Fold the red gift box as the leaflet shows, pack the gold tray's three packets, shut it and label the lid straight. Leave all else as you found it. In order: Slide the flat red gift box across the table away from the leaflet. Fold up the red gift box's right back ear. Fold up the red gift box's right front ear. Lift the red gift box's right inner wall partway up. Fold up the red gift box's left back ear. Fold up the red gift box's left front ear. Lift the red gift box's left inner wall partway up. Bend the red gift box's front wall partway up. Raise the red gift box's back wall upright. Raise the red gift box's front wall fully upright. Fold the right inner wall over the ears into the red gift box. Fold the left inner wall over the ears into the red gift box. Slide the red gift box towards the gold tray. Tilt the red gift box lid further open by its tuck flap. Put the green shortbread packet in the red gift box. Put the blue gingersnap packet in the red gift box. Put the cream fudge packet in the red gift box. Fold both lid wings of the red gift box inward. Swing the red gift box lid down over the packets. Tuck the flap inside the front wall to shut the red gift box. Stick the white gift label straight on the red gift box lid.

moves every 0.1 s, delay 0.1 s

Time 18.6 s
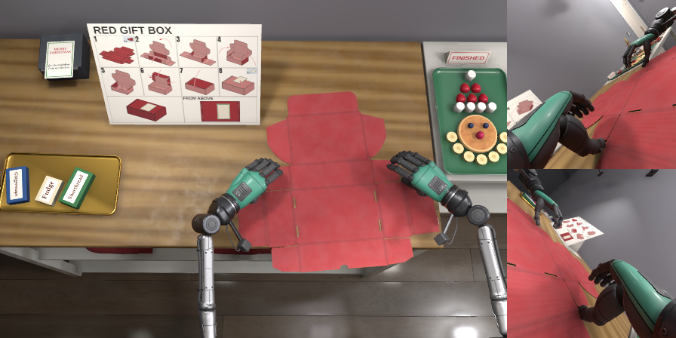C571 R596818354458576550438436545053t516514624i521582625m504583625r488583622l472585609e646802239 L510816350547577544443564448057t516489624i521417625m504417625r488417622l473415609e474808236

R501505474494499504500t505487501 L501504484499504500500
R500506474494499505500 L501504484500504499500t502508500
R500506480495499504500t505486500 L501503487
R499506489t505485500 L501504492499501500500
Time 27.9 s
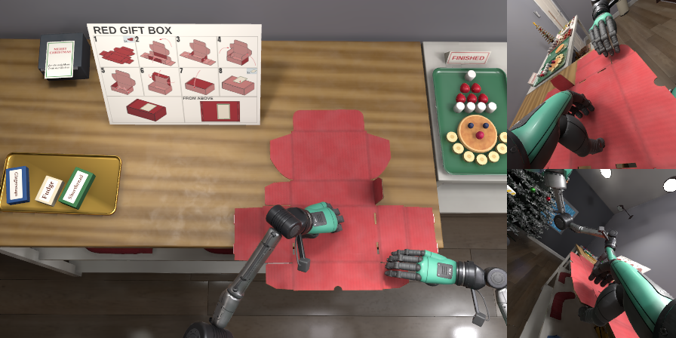C571 R590824290437577512424436514056t515511624i521582625m504583625r488583622l472585609e661802205 L542820318500600501403500474056t515489624i522417625m504418625r487417621l473415609e473798249

R493498501 Li499500500m500499500
R497490501t500506501 Li499500501
R498481501 Lt503492500m500498501
R496475501t500508501
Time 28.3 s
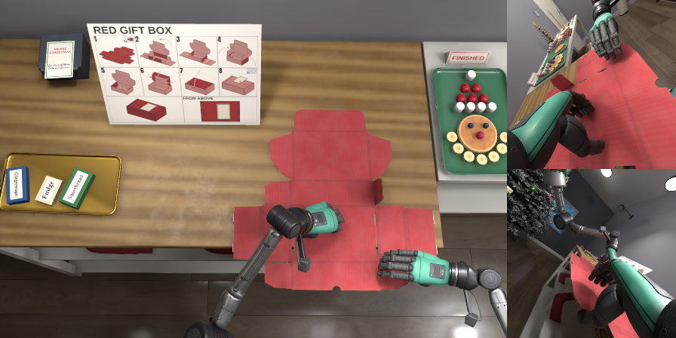C571 R587823290437577512424436514061t515506624i521582625m504583625r488583622l472585609e660802206 L542820318500600501403500474057t513490624i521418625m504418625r487417621l473415609e473798249

R493474501t499509500 Lt504491500
R486475501
R479478501t499505500 Lt504491500i500499500
R473484501
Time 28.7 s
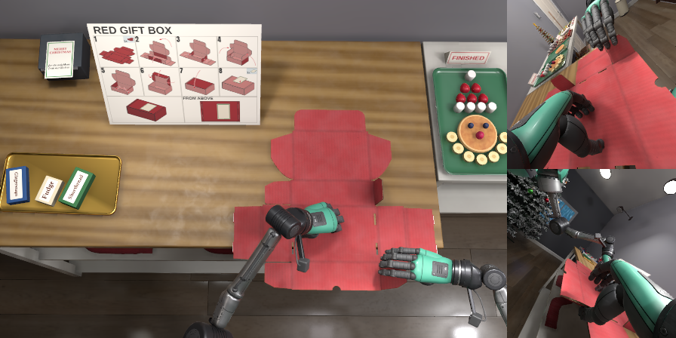C571 R584812290437577512424436514054t515513624i521582625m504583625r488583622l472585609e662800208 L542820318501600501403501474057t514490624i521418626m504417625r487417621l473415609e473798249

R469491501 Lt505491500
R468500501e493505513
R470508501t501503500 Lt505490500m499501500
R477514502t501502500
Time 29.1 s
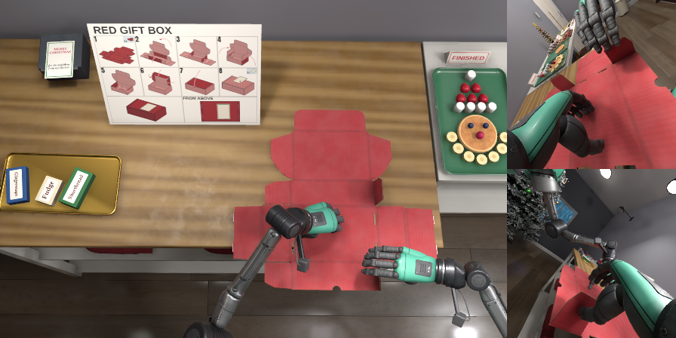C571 R572808290437577512424436513054t514513625i521582625m504583625r488583622l472585609e660802213 L542820318501600501403501475057t514490624i521418626m504417625r487417621l473415609e473798249

R483517502
R490518502t501500500 Lt506490500
R494516501
R498510501t501499500 Lt506490500m500501500
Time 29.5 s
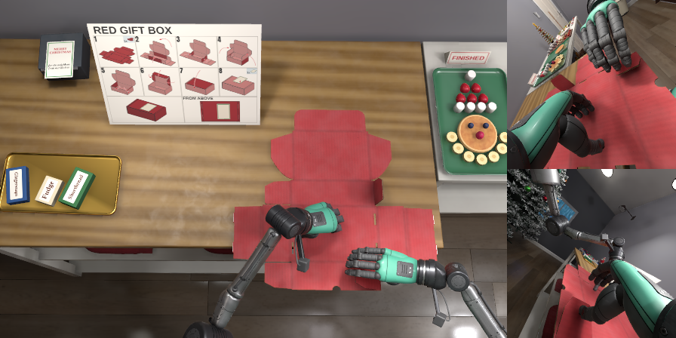C571 R564814291437577512424436513053t515514625i521582625m504583625r488583622l472585609e656805215 L542820318501600501403501475057t514489624i521418626m504417625r487417621l473415609e473798249

R500501501t501498499 Lt506489500
R508481501t501497500
R519460501t500496500
R534454501t500497500 Lt506490500m501500500
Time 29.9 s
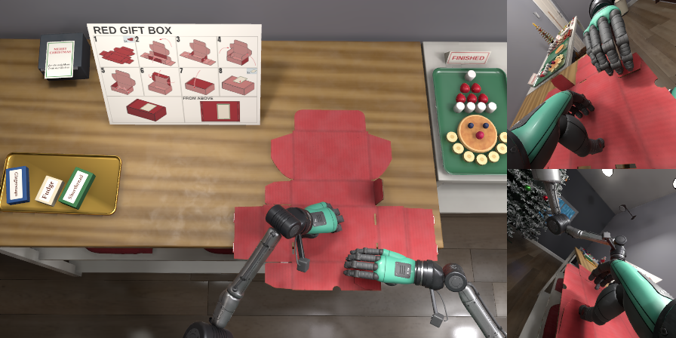C571 R564813290437577512424436513053t516514624i521582625m504583625r488583622l472585609e657805215 L542820318500600501403501475056t515488624i521417626m504418625r487417621l473415609e473798249

R541462501
R530478501t499500500 Lt505491500
Li499502500
Lt504494500
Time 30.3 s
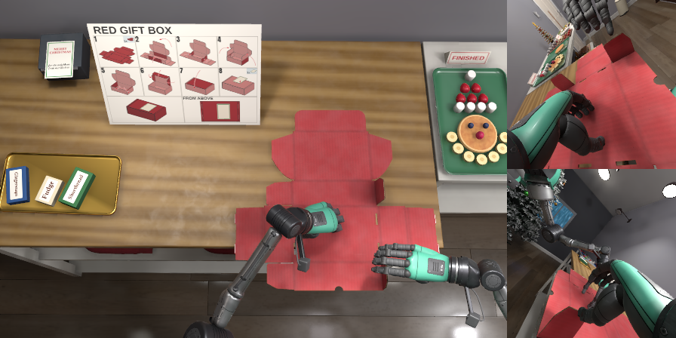C571 R578798290437577513425436514056t515511624i521582625m504583625r488583622l472585609e664798213 L542820318500600501403500475054t517486624i521416626m504418625r487417621l473415609e473798249

Lt503494500i499502499
Lt503495500i500502499
Lt502496500
R501501501 Li501500500
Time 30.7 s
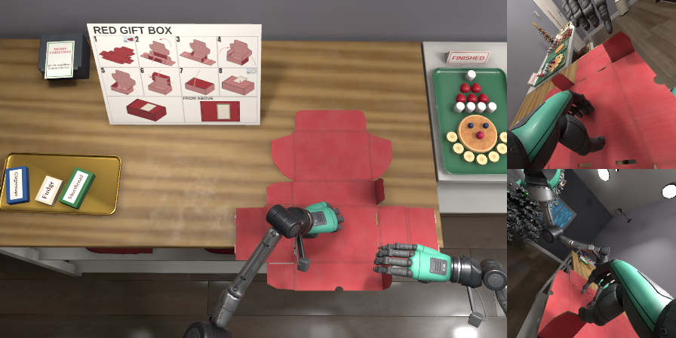C571 R578798290437577512425436514056t515511624i521582625m504583625r488583622l472585609e664798213 L542820318500600501403500474053t517486624i520419625m505418625r487417621l473415609e473798249

R501501502 Lt502497500i501499501m499500500
hold
Lt501498501
hold
Lt500498500i500499500
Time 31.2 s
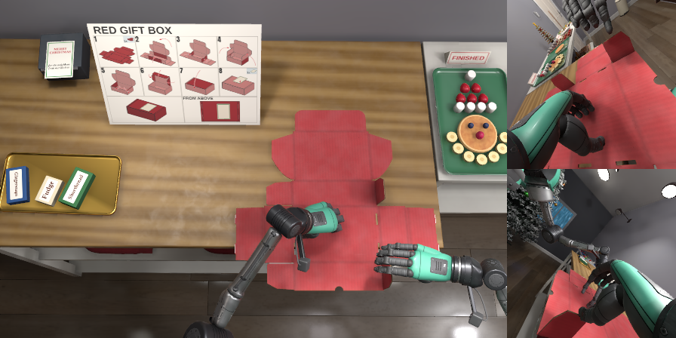C571 R579798291437577512425436514056t515511624i521582625m504583625r488583622l472585609e664798213 L542820318500600501403501474053t517486624i521418625m504418625r487417621l473415609e473798249

R512506501499500499500t500501500i500499500r500497500l500497500 Lt500499500
R533515500499501497500t501509500i500495500m500498500 Lt500499500
R550522500499502496500t500502500i500498500r500498500e511490476
R556525500499502496500t500507500i500496500m500497500r500499500e509490476 Lt500500501
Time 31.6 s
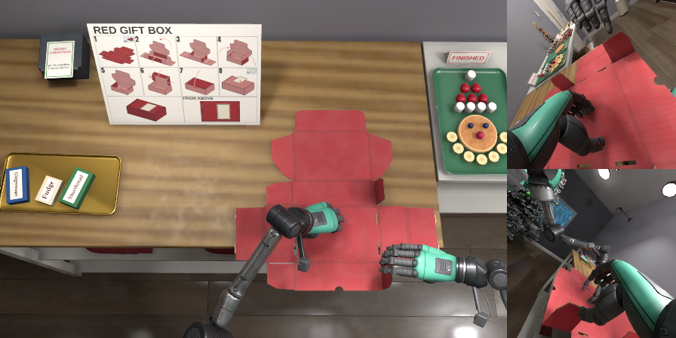C571 R585800290438578512424437515052t515514624i521580626m504582625r488581622l472582609e665797210 L542820318500600500403501474054t516486624i521418625m504418625r487417621l473415609e473798249

R552530504499502496500t500498500i500501500e505495482
R544538509499503496500t500498500e500501489 Lt500501500
R533542514499504497500e496505498 Lt500501500
R522538519500504498500e494507506 Lt500501500
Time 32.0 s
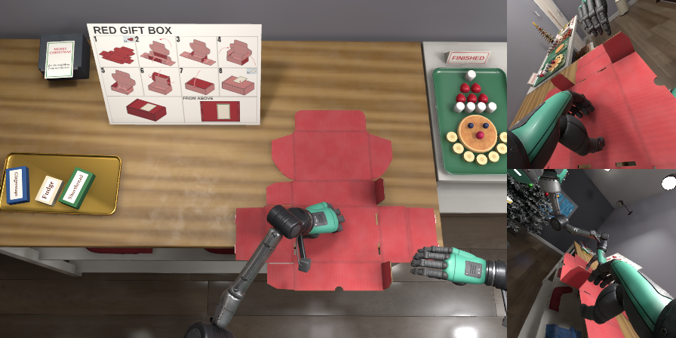C571 R606813290443581513421441518048t515516624i521579626m504579625r488580622l472582609e667795202 L542820317500600501403500474054t515487624i521418625m504418625r487417621l473415609e473798249

R510528524500503499500
R499515528500502499500 Lt499501501m501500500
R493501527
R491491520500499499500 Lt499502501
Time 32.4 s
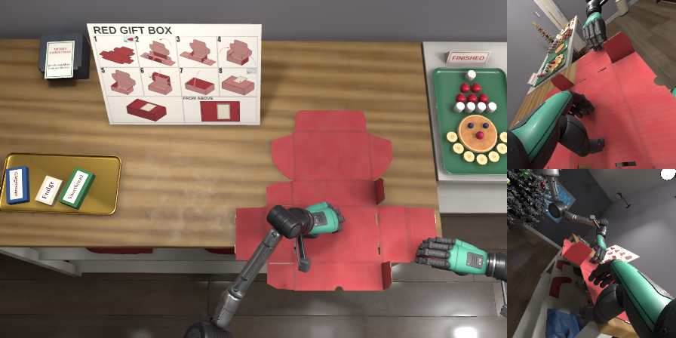C571 R611825299444582515421442522050t515515624i521579626m504579625r488580622l472582609e664798208 L542820318500600501403501474055t515487624i521418625m504418625r487417621l473415609e473798249

R492481512500497499500
R490472505500496499500
R487464501500496499500t500503500 Lt501500500i500501500
R483459499499496498500t500504500 Lt502493500i500503500m500502500
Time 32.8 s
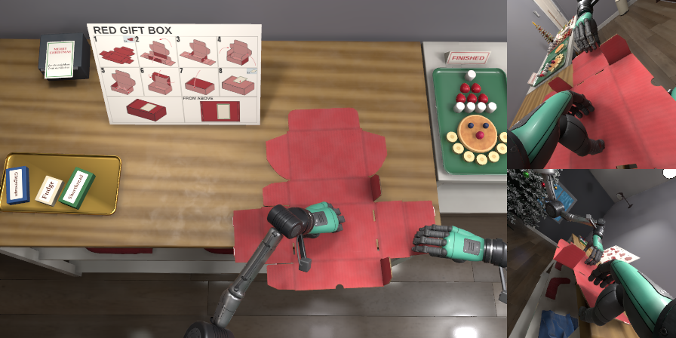C571 R608818304445582513420443519053t515512624i521579626m504579625r488580622l472582609e664797215 L542820318500600501403500474058t514491625i521418625m505418625r487417621l473415609e473798249

R478459499499496497500e506486516 Lt502486499i500506500m500503500
R472463500499495496500t500504500e503488520 Lt502482498i500509499m500504499
R467468500499495496500t500504500e499491523 Lt502483498i500507499
R464472500499495497500t500505500 Lt502489499i500503500m499500500
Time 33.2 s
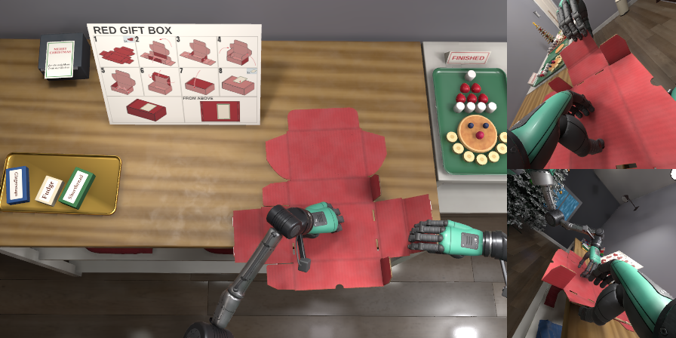C571 R600802304448585510417447514052t515513624i521579626m504579625r488580622l472582609e666792222 L542820318500600501403500474052t514488624i521421625m505421625r487417621l473415609e473798249

R461478500499495498500 L500511500t502496500i500498500
R458486500500495499500 Lt501500501i500497501m500498501
R456493501500495500500 Lt501501501i500496501
R455499501500495500500 Lt501503501i500496501m500498501
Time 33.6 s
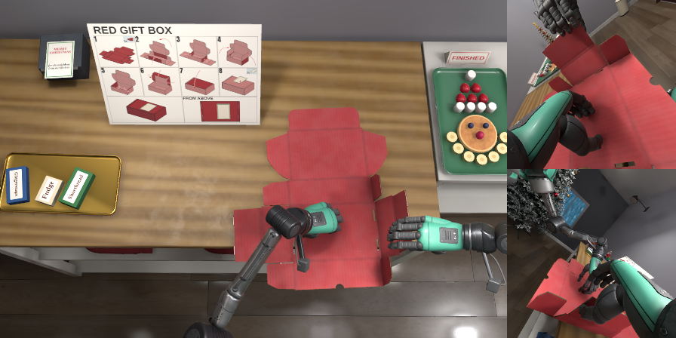C571 R584792304451587505414450508049t515516624i521579626m504579625r488580622l472582609e662791232 L542821318500600501403501474045t514482623i521424625m504421625r487417621l473415609e473798249

R462502500t499501500 Li500495500m500498500
R475501499500500500500t499500500 Lt501504501
R493496494500503498500t499499500 Li500496500m500498500
R511488488499505495500t499500500 Lt501504501i500498500
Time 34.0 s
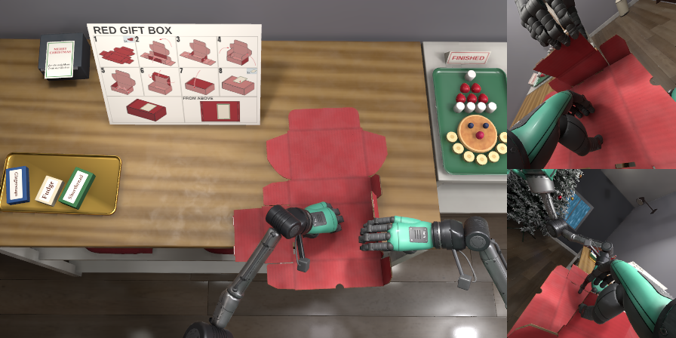C571 R569791303451587503413451504048t515516624i521579626m504579625r488580622l472582609e655794239 L542820318501600501403501474048t514483624i521421625m504419625r487417621l473415609e473798249

R513489475499508489500
R500499460497512481500t500499500
R490507460497511481500
R492505478498506489500
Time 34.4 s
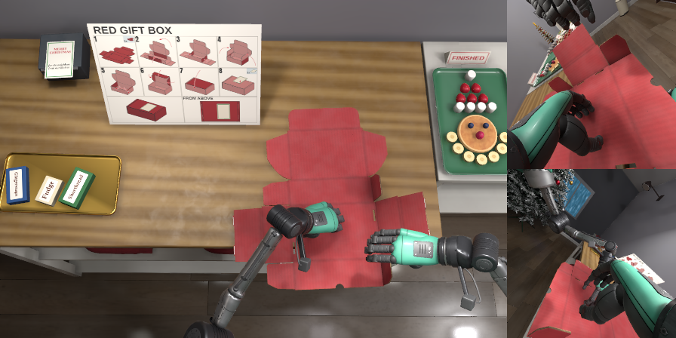C571 R572789293465594506408465515049t515516624i521579626m504579625r488580622l472582609e663788235 L542820318500600501403500474050t514484624i521420625m504419625r487417621l473415609e473798249

hold
hold
Li500499500
hold
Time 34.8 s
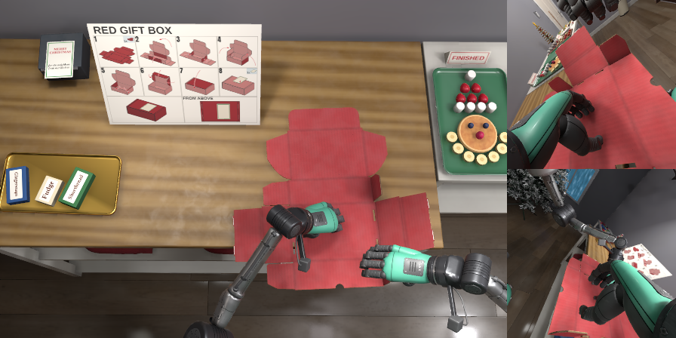C571 R570790287475597506406474521050t514515624i521579626m504579625r488580622l472582609e665785235 L542820318500600501403500474050t514484624i521419625m504419625r487417621l473415609e473798249

hold
R498500502
hold
hold
Lt501504500
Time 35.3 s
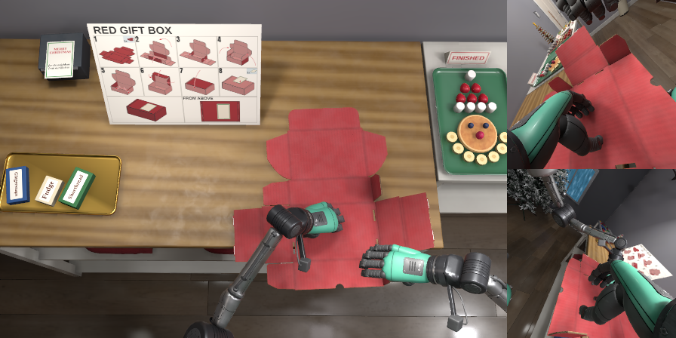C571 R570790287475597505406474521050t514515624i521579626m504579625r488580622l472582609e664785235 L542820318500600501403500474050t514484624i521418625m504419625r487417621l473415609e473798249

R500500501
R499502501499501498500t501497500i500502500m500503500r500502500l500503500 L498507499
R496510500497503488500i500503500r500503500 L497488501
R493519500494505476500 L493468505500499496500
R490524499492506470500r500501500 L477463517505497487500t500503501m500499500
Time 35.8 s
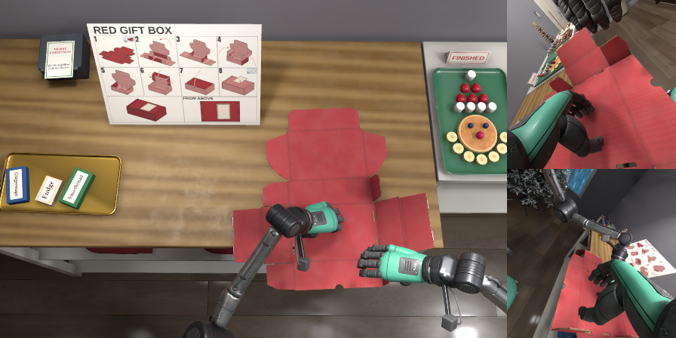C571 R569792287485599503404485524054t515512624i521582626m504582625r488582622l472584609e663785238 L542817318501600500403501474053t515487624i521418625m504418625r487417621l473415609e473798249

R488527499493506470500t500499500 L460478528508495479500
R483536497495505477500 L448490535510493474500
R481543497497503486500 L445494537510492473500
R486542497498501494500 L444496537510492473500
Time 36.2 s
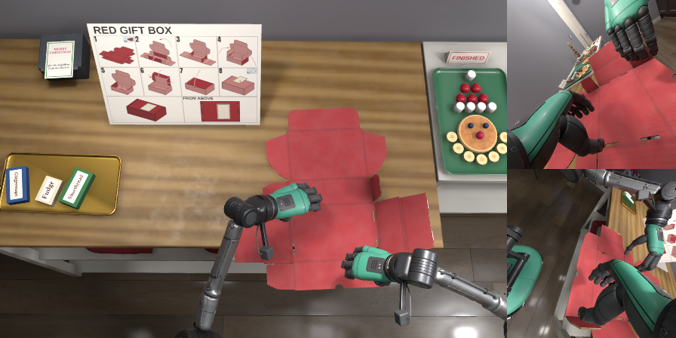C571 R565805286522597493408523530056t515511624i521582625m504582625r488583622l472585609e651783253 L527808330530595512411532469056t515489625i521418625m504418625r487417621l473415609e467798246

R493534498 L447498535510493474500
R497527499 L455504530509494478500
R499524500 L467510523507495484500
R500522500 L482519515504497492500
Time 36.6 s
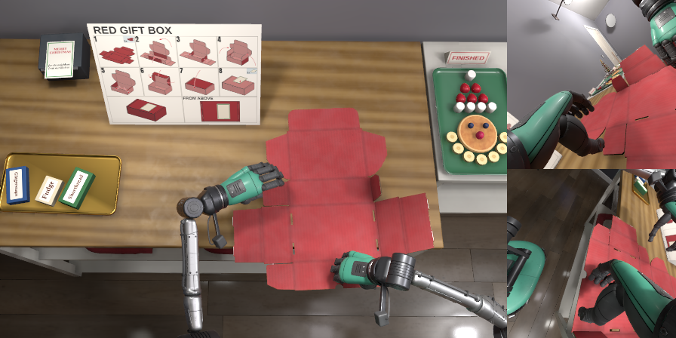C571 R562819285525596491408527530056t515511624i521582625m504582625r488583622l472585609e647788252 L508807344558577527430564468056t515489625i521418625m504418625r487417621l473415609e468799244

R501521499 L493523509
R501514500 L500517504500500500500
L502507501
L510500500
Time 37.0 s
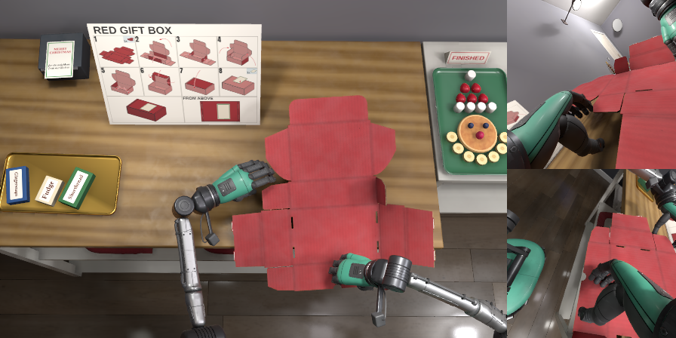C571 R562826285525597492408526530056t515511624i521582625m504582625r488582622l472585609e648791250 L505814348562573529434568468056t515489625i521418625m504418625r487417621l473415609e471799247

Rr499502500 L518500501
L524500501
R500499500 L523501501
R500490500 L515500500
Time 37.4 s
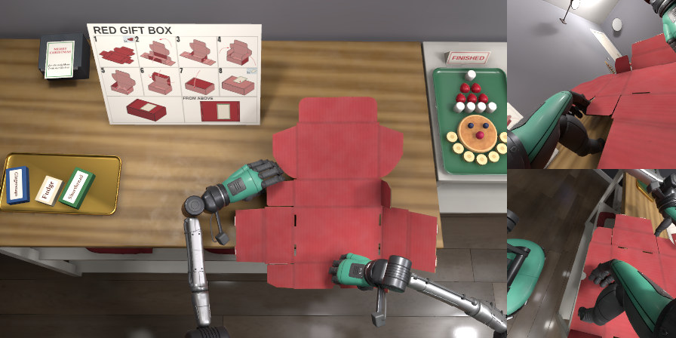C571 R562826285525597492408526530056t515511624i521582625m504582625r488582621l472585609e648791250 L512814348561573529434568468056t515489625i521418625m504418625r487417621l473415609e473800247

R500480501t500497500i500503500m500503500r500505500l500503500
R499476503500499501500t500492500i500508500m500509500r500511500l500508499 L500499500
R498479510501498502500t500487500i500513500m500514500r500515499l500511497
R497489529501494506500t500484500i500517500m500520500r500514500l500512495
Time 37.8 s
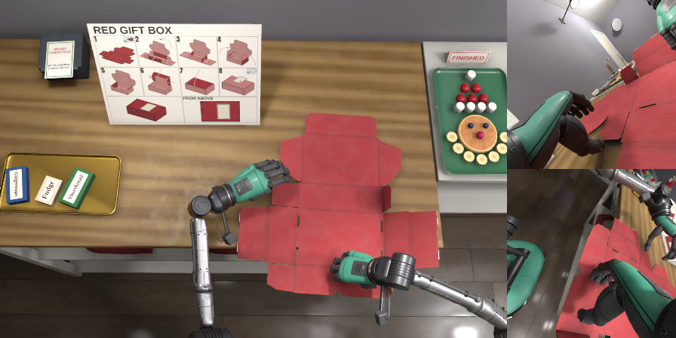C571 R561818286524597492408525530067t515506625i521588626m504588625r487590622l472591608e647789252 L515814348561573529434568468056t515489625i521418625m504418625r487417621l473415609e474801247

R495498549502490511500t500484499i500515499m500516500r500511500l500511494
R493504561502487513500
R492505561503487514500i500503499r500505500
R494507549503490511500
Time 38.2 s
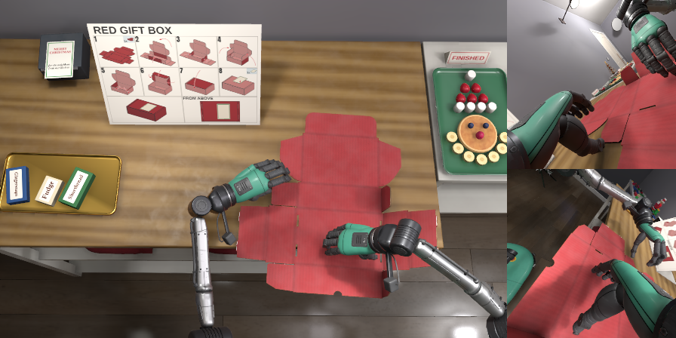C571 R559818306511599497402511516096t515488623i521605624m504606625r487604622l473601604e643788255 L515814348561573529434568468056t515489625i521418625m504418625r487417621l473415609e474801247

R496510534502493508500
R498514517
R499515507
R501518501501500500500
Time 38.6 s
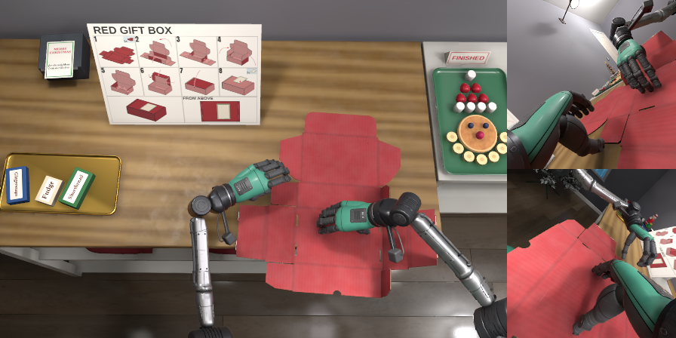C571 R557821318501600499400501508096t515488623i521606624m504608625r487606621l473601604e637788259 L515814348561573529434568468056t515489625i521418625m504418625r487417621l473415609e474801247

R501522499m499498501e502504497
R502522499t502500500
R502521499t503501501m499498503
Rm499498503
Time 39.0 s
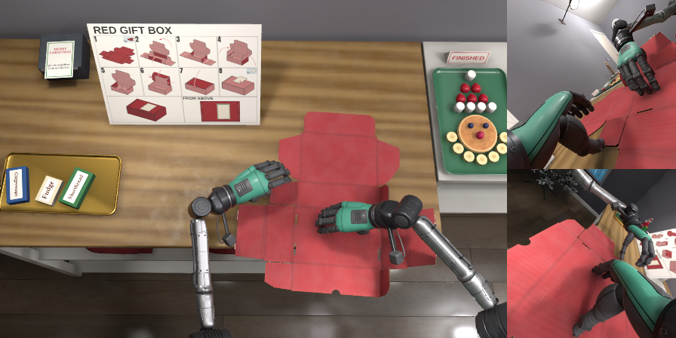C571 R557822318497600502400497507096t515486622i521605624m505607623r487606621l473601604e638789258 L515814347561573530434568468056t515489625i521418625m504418625r487417621l473415609e474801247

Rm499498503
Rt501503501i500501500m499498503
hold
Rt501504501m498497504 L499502504
L499503505
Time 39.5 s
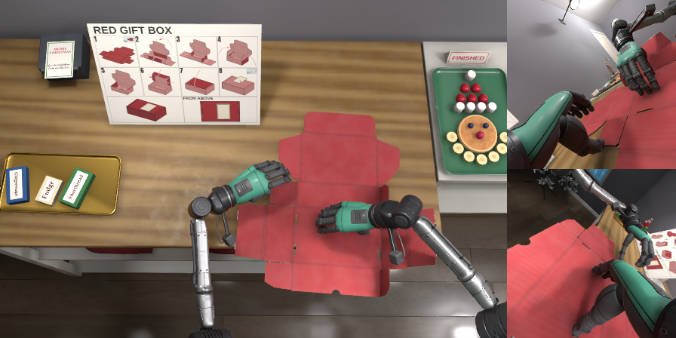C571 R556822318497600502400497507096t515486622i521605624m505607624r487606621l473601604e638789258 L515814347561573530434568468056t515489625i521418625m504418625r487417621l473415609e474801247

L499503505
Rt501505502 L499502504
hold
Rt501506502
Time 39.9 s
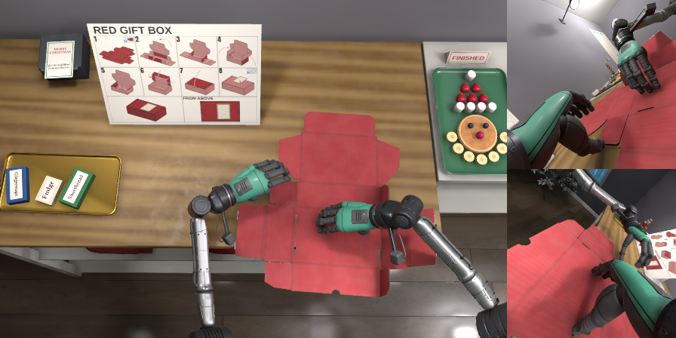C571 R557822318496600503400496507096t515486622i521605625m505607625r487606621l473602604e638789258 L515814348561573530434568468056t515489625i521418625m504418625r487417621l473415609e475800247

R502519499 L498502503500501500500
R501503497497501494500m498496503 L492502505499506500500
R499484493497502493500 L485502507499511500500
R496479475497506491500t501504501 L487500505500510500500
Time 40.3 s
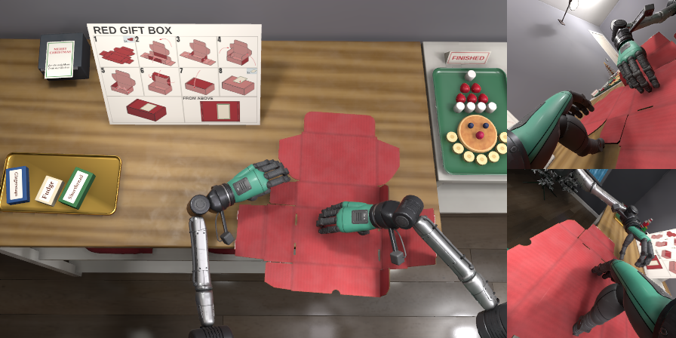C571 R557822318498600502400498507096t515489623i521605625m503609626r487606621l473602604e638789258 L514815348562573528433568470056t515489625i521418625m504418625r487417621l473415609e475799249

R496482453497510489500t500498499m501500499
R497492438497513487500t499496499m501502498
R498493437497513488500m501503498
R497495441497513488500
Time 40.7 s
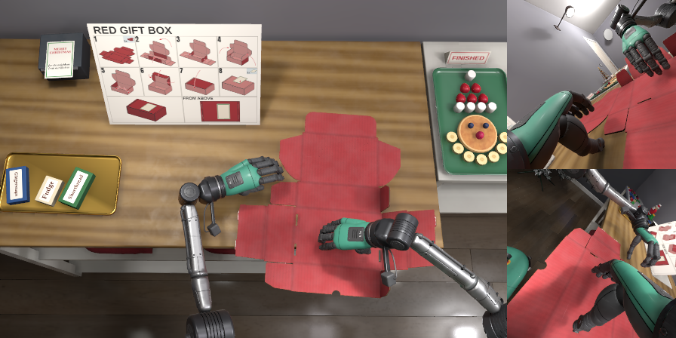C571 R556815302511599497403512520096t516490623i521605625m503605627r487606621l473602604e642787257 L510815349565573522431568476056t515489625i521418625m504418625r487417621l473415609e475792255

R496498447497512489500
R497505464498508493500
R499514483
R500519495
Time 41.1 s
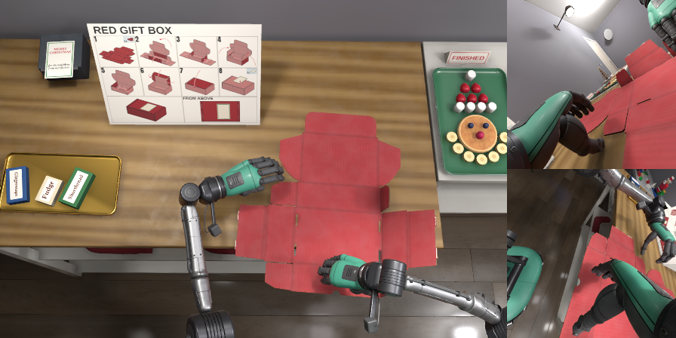C571 R555814282524597492409525534096t515488623i521605625m504607626r487606622l473602604e643788256 L511815349564573522431568476056t515489625i521418625m504418625r487417621l473415609e475792255

R500520499
R500521499
R500521499
R500514499
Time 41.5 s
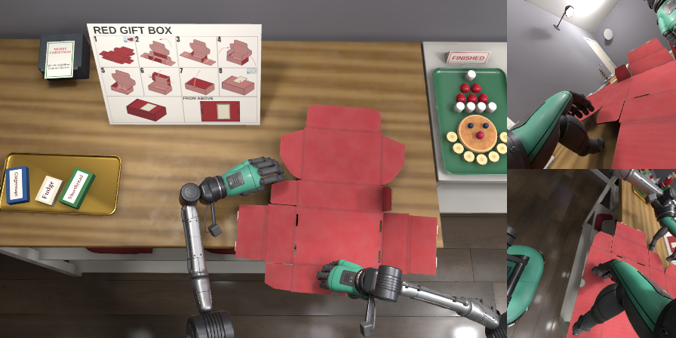C571 R555822280524597491410526534096t515488623i521605625m504606626r487606622l473602604e644791253 L511815349564573522431568476056t515489625i521418625m504418625r487417621l473415609e475792255

hold
Rr500501500
hold
hold
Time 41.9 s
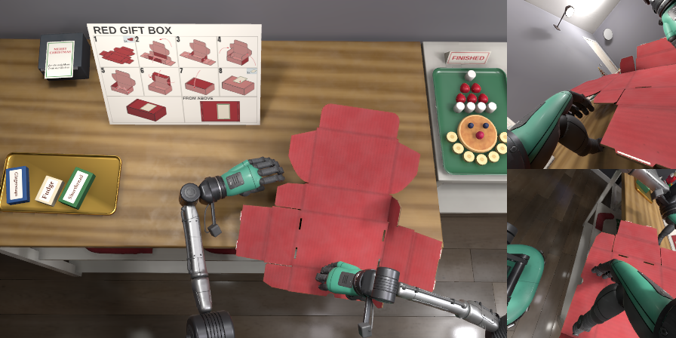C571 R555825280524597491410525534096t515488623i521605625m504607626r488606622l473602604e644792252 L511815349564573522431568476056t515489625i521418625m504418625r487417621l473415609e475792255

hold
L500500499
R501500499 L500499498
L500499498
Rr499500500
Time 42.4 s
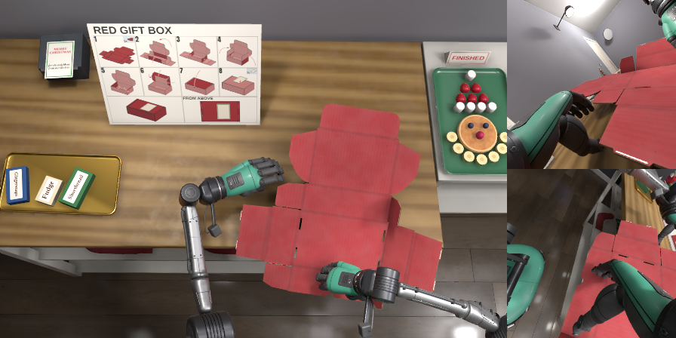C571 R555825280524597491410525534096t515488623i521605625m504607626r488607622l473602604e644792252 L511815349564573522431568476056t515489625i521418625m504418625r487417621l473415609e475793254

R500500500
hold
Rr499500500
R500497501 L499500499500502500500
R500493501 L498500499500504500500
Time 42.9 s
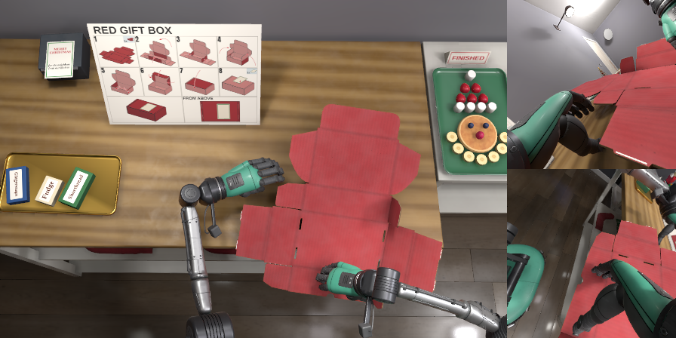C571 R555825280524597491410525534096t515488623i521605625m504607626r488607622l473602603e644792252 L511814349564573522431568476056t515489625i521418625m504418625r487417621l473415609e474793254

R500491501 L498500500500505500500
R500491501 L498500500499505500500
R500494501 L498499500
hold
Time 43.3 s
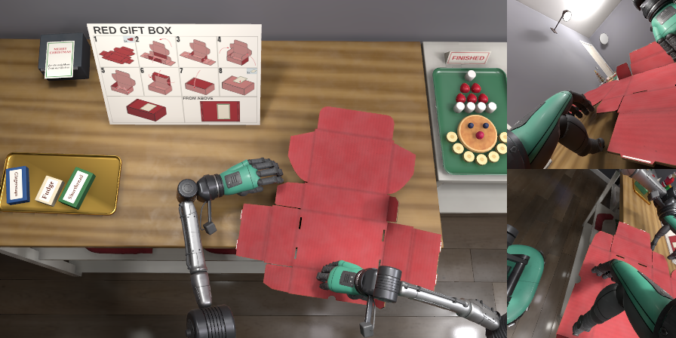C571 R555822280524597491410525534096t515488623i521605625m504607626r487607622l473602603e644791253 L510814348566573517429568481056t515489625i521418625m504418625r487417621l473415609e475789258

hold
R500499500 L510500498
L520500497
Rm500500499r501500500 L527500496501501500500
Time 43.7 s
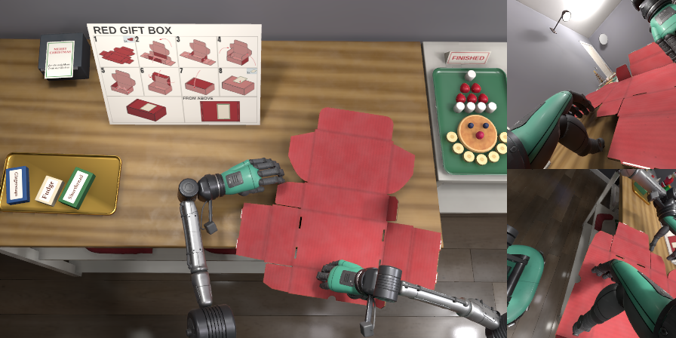C571 R555821280524597491410525534096t515488623i521605625m504606626r487607622l473602603e644791253 L512814348566573517429568481056t515489625i521418625m504418625r487417621l473415609e475788258

L526499496
R500499500 L526500496
R500497500 L524500496
R500489500 L515500498
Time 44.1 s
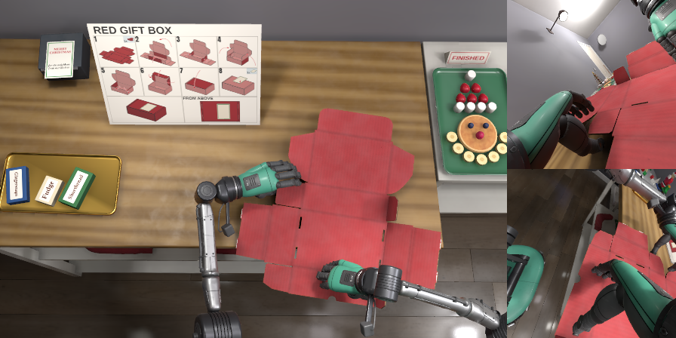C571 R555821281524597491410525534096t515488623i521605625m504606625r488607622l473602603e644791253 L523814346566573517429568482056t515489625i521418625m504418625r487417621l473415609e479794255

R501482503m500500501 L506500499
R503483516501499503500
R506491533502497507500
R509500547503496511500
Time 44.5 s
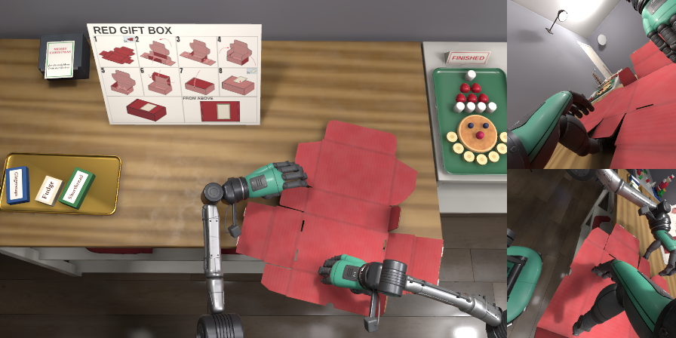C571 R556815285521597492409523534096t515488623i521605625m504606626r488607622l473602603e644789255 L525814346566573517429568482056t515489625i521418625m504418625r487417621l473415609e480796254

R511505555504495513500
R511508555504495513500
R508509547504496511500
R504512528503498507500
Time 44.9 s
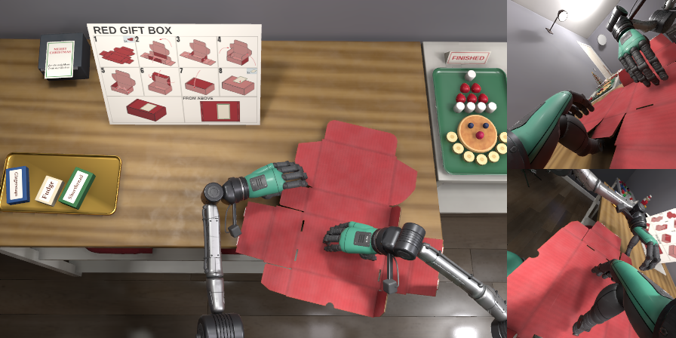C571 R560818306505600497404506528096t515488623i521605625m504606626r488607622l473602603e646789253 L525815346566573517429568482056t515489625i521418625m504418625r487417621l473415609e480796254

R502515510
R501516501
R501517500500500499500
R501517502499497498500 L498500500
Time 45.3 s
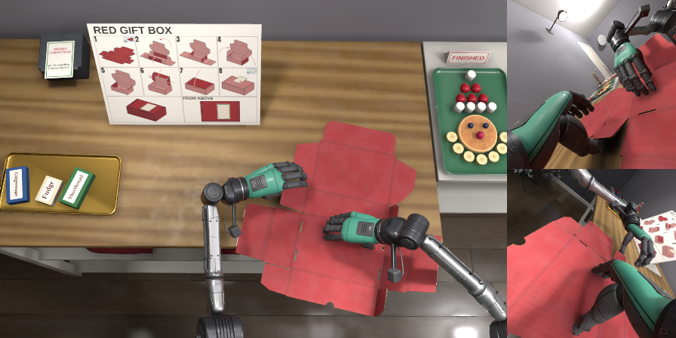C571 R560822311499600501404499527096t515488623i521605625m505607624r488607622l473602603e645790252 L525814346566573517429568482057t514489625i521418625m504418625r487417621l473415609e480796254

R501515505498494497500 L497501501t502499499
R501515508498493496500 L495501501
R502514509498493496500m499500502 L496500501
R502514509498493496500m498500502 L497500501t502498500
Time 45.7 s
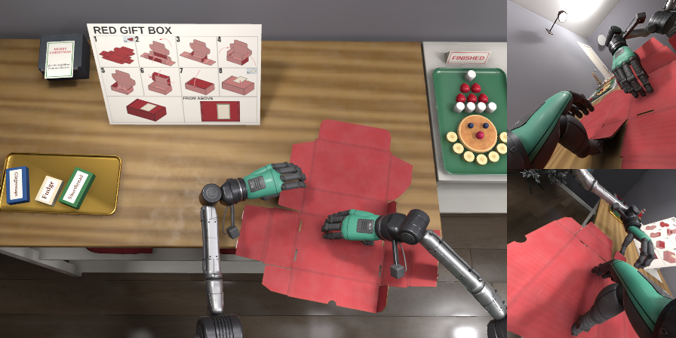C571 R560822314497600502402497519096t517487623i521605625m505606624r488607622l473602603e644790253 L524814345566573517429568482057t514489624i521418625m504418625r487417621l473415609e479796254

R502514508498493496500t497501500 L497500501
R502514505498495496500m498500502 Lt503498501
R502514502t496501500
hold
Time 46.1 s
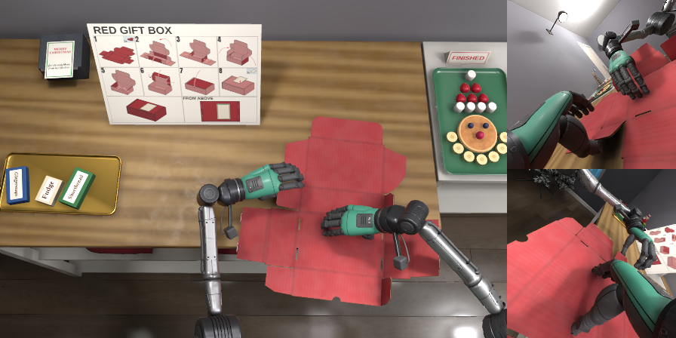C571 R560822316497600501401497511096t518487623i521605625m504607624r488607622l472602603e642790255 L523814345566573517429568482057t515489624i521418625m504418625r487417621l473415609e479796254

Rt495502500m499499502
Rt494502500 Lt502497500
Rm499499503
hold
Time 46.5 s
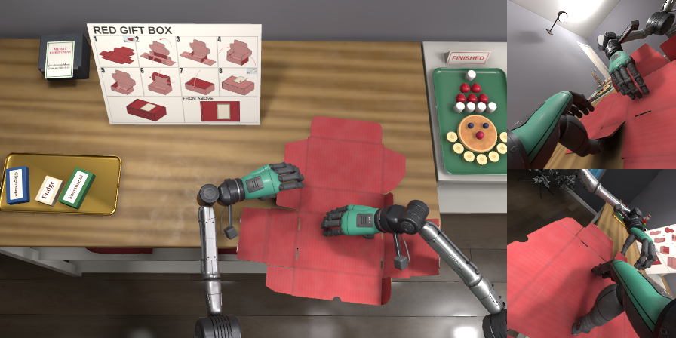C571 R560822316497600501401497512096t516487623i521605625m504607624r488607622l472602603e641790256 L523814345566573517429568482056t516489624i521418625m504418625r487417621l473415609e479796254

hold
Lt501498500
Rt495501500m500498502
Lt500498501
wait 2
Rt495502499
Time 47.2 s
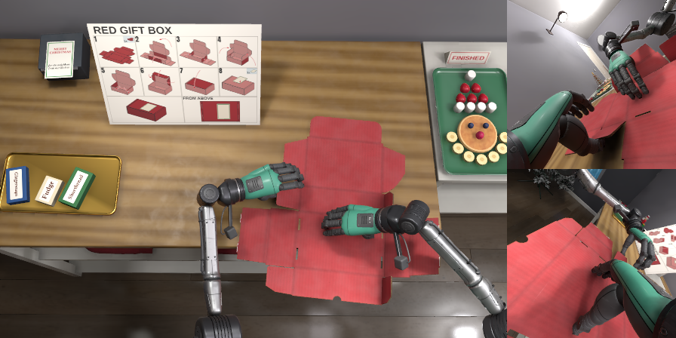C571 R560822316497600502401497512096t515488623i521605625m504607626r488607622l472603603e642790255 L523814345566573517429568482056t515489625i521418625m504418625r487417621l473415609e479796254

hold
hold
Rt494503500m500497501 Lt500498499
Rt496503500
Rt497504500
